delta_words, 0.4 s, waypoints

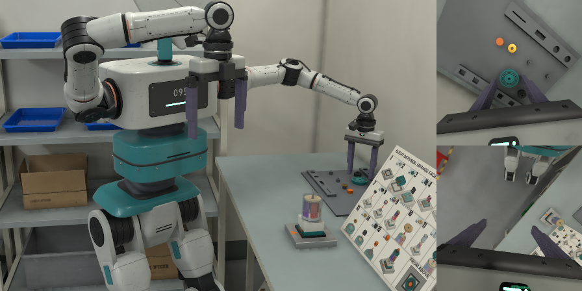R 1 348 1179, 0 100 0, 78 0 62, 128. L 528 687 1774, 0 100 0, -80 0 60, 70. Base. Camera 1514, 0 31 95, 100 -1 0

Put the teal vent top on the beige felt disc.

R near 1 L down 18 B500500500
